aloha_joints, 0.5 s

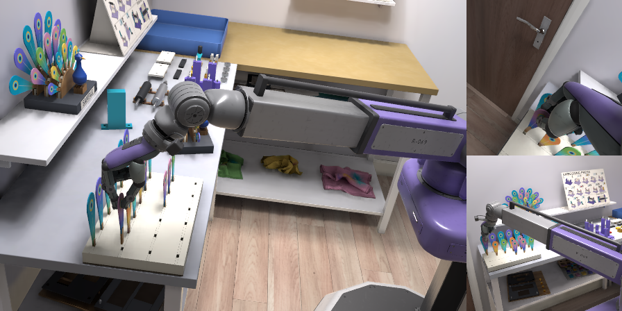R joints -25 101 259 -5 -63 24, 816 369 117, 0 17 -99, 100 9 2, 0, tips 16 42 122, 24 56 121, 7 53 123, -8 29 69, -16 30 59. Torso joints 493. Base. Camera 611 1123 698, 1 -86 -51, -99 -7 11
[-0.441, 1.771, 0.259, -0.096, -1.095, 0.419, 0.00, 0.016, 0.042, 0.122, 0.024, 0.056, 0.121, 0.007, 0.053, 0.123, -0.008, 0.029, 0.069, -0.016, 0.030, 0.059, 0.493, 0.000, 0.000, 0.000]

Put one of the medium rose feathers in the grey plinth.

[-0.453, 1.926, 0.276, -0.204, -1.283, 0.290, 0.00, 0.017, 0.056, 0.115, 0.023, 0.051, 0.120, 0.005, 0.045, 0.119, -0.008, 0.028, 0.064, -0.017, 0.031, 0.058, 0.493, 0.000, 0.000, 0.000]
